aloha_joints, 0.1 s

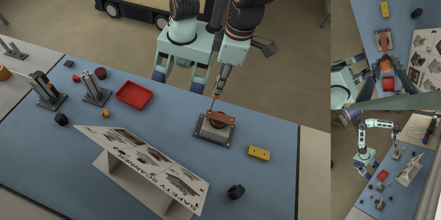R joints -40 10 -7 96 1 74 117, 400 245 1104, 0 0 -100, 100 10 0, 31. Torso joints 324. Base. Camera 828 237 1573, -49 -20 -84, -37 93 0
[-0.694, 0.178, -0.123, 1.670, 0.021, 1.294, 2.042, 0.23, 0.324, 0.000, 0.000, 0.000]

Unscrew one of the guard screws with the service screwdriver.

[-0.713, 0.180, -0.145, 1.677, 0.025, 1.286, 2.309, 0.00, 0.324, 0.000, 0.000, 0.000]
